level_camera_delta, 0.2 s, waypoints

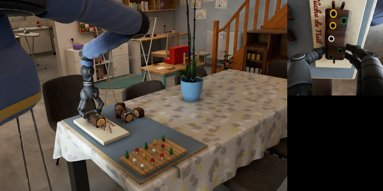R -328 594 1368, -1 100 -3, -78 -2 -63, 55, tips 0 -39 177, 15 39 178, -15 39 178. Camera 670, -1 34 94, 100 4 0

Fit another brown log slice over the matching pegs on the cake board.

R500500500500500500499t500499500i500501500m500501500
